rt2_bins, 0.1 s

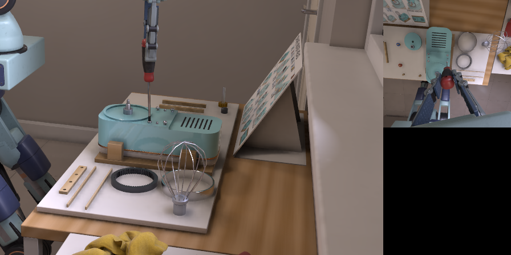R 453 -135 1022, 0 1 -100, 30 -95 -1, 31. Base. Camera 685 -1514 1366, -8 93 -35, 99 11 6

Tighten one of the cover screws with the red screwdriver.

0 128 129 127 128 128 105 215 128 128 128
